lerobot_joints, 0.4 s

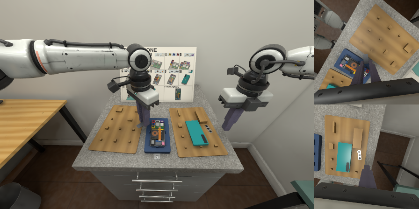R joints 124 52 -123 107 -71 81 45, 437 -272 66, -1 0 -100, 4 -100 0, 0. L joints 107 18 -103 88 107 -83 18, 473 54 59, 0 0 -100, 75 66 0, 18. Torso joints 309. Base. Head 0 40. Camera 155 0 418, 77 0 -64, 0 -100 0
{"right_j1.pos": 124.4, "right_j2.pos": 52.2, "right_j3.pos": -123.0, "right_j4.pos": 106.6, "right_j5.pos": -71.0, "right_j6.pos": 80.7, "right_j7.pos": 44.6, "right_grip.pos": 0, "left_j1.pos": 107.2, "left_j2.pos": 18.2, "left_j3.pos": -103.3, "left_j4.pos": 88.0, "left_j5.pos": 106.7, "left_j6.pos": -83.4, "left_j7.pos": 18.3, "left_grip.pos": 14, "t1.pos": 309.0, "forward.pos": 0.0, "left.pos": 0.0, "turn_left.pos": 0.0, "pan.pos": 0.0, "tilt.pos": 40.1}

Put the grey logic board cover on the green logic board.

{"right_j1.pos": 124.3, "right_j2.pos": 52.1, "right_j3.pos": -123.0, "right_j4.pos": 106.5, "right_j5.pos": -71.0, "right_j6.pos": 80.6, "right_j7.pos": 44.5, "right_grip.pos": 0, "left_j1.pos": 103.1, "left_j2.pos": 5.3, "left_j3.pos": -99.8, "left_j4.pos": 74.5, "left_j5.pos": 105.2, "left_j6.pos": -85.5, "left_j7.pos": -18.5, "left_grip.pos": 13, "t1.pos": 309.6, "forward.pos": 0.0, "left.pos": 0.0, "turn_left.pos": 0.0, "pan.pos": 0.1, "tilt.pos": 40.1}
